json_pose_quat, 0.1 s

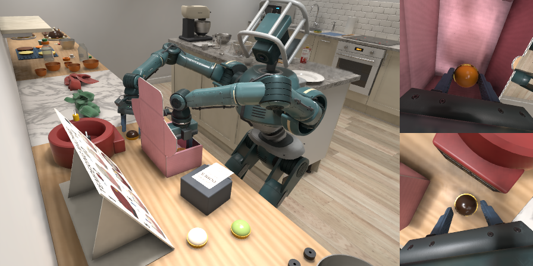R 554 -249 913, 15 15 -98, 70 -71 0, 64. L 476 29 931, 0 -1 -100, -100 0 0, 55. Base. Camera 896 729 1476, -51 -71 -49, -83 56 4
{"right": {"position": [0.554, -0.249, 0.913], "rotation": [0.042, -0.920, -0.378, -0.099], "gripper": 0.064}, "left": {"position": [0.476, 0.029, 0.931], "rotation": [0.003, 0.706, -0.708, 0.001], "gripper": 0.055}, "base": [0.000, 0.000, 0.000]}

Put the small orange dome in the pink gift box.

{"right": {"position": [0.556, -0.247, 0.900], "rotation": [0.042, -0.919, -0.378, -0.099], "gripper": 0.062}, "left": {"position": [0.475, 0.029, 0.910], "rotation": [0.003, 0.707, -0.708, 0.002], "gripper": 0.053}}
